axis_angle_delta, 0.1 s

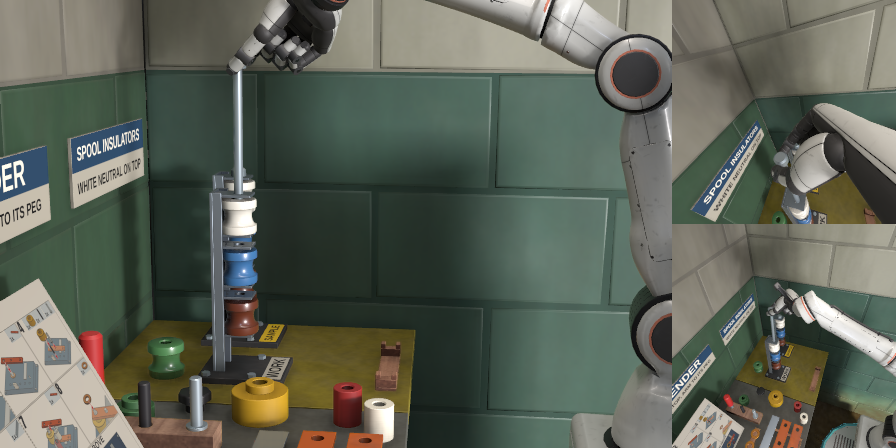R 727 -163 523, 73 5 -68, 7 -100 0, 9, tips 21 45 176, 22 88 177, 10 64 88, -15 61 79, -31 59 72. Base. Camera 311 1323 570, 17 -97 -20, -99 -17 0

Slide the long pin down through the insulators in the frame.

position: -0.1 0.0 -3.3; rotation: -0.17 0.99 0.00 1.1; gripper: 0.0; thumb: 0.3 1.8 -0.5; index: 0.3 -1.8 -0.6; middle: 0.0 0.0 0.0; ring: 0.0 0.0 0.0; little: 0.1 -0.1 0.0
base: 0.0 0.0 0.0
